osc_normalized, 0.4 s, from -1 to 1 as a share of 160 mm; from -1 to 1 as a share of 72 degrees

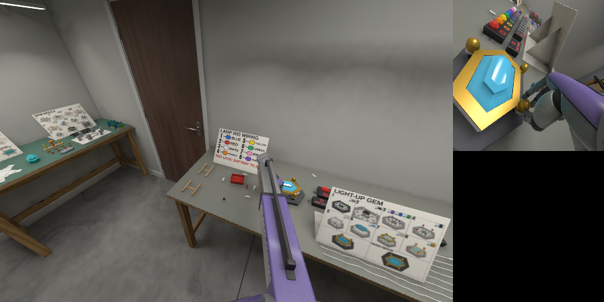R 619 -298 941, 0 0 -100, -81 -59 0, 14, tips 8 33 120, 26 66 123, 1 60 122, -8 28 66, -17 31 57. Base. Camera 42 152 1703, 80 -17 -57, -21 -98 0

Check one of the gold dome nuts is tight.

[0.002, -0.005, -0.001, 0.006, -0.001, 0.482, 0.41, 0.017, -0.060, 0.002, -0.001, 0.049, 0.003, 0.005, 0.050, -0.002, 0.001, 0.000, 0.022, -0.004, 0.002, 0.022, 0.000, 0.000, 0.000]
